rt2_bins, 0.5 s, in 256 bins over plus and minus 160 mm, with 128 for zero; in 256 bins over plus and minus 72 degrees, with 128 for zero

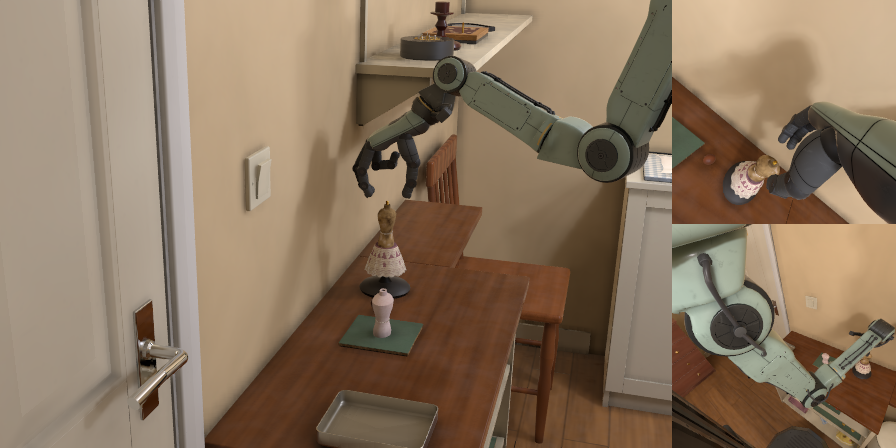R 622 -138 222, 0 0 -100, 99 11 0, 57, tips 19 18 149, 31 94 150, 8 94 150, -14 48 79. Camera 219 1504 713, 28 -90 -32, -95 -30 1

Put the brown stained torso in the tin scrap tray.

0 128 125 100 128 128 128 129 128 128 128 128 128 128 128 128 128 128 128 128
